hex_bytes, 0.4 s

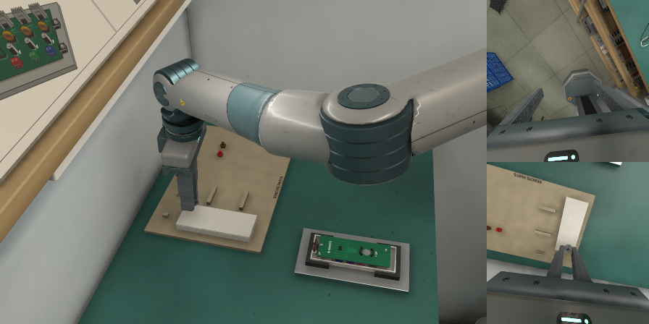R -136 706 715, -6 100 1, -17 0 -99, 19. L 592 461 160, 0 100 0, -76 0 65, 128. Base. Camera 785, -3 65 76, 100 5 0

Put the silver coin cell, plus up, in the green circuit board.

CB28B37B880F754857E1E800800800800800800000800800800
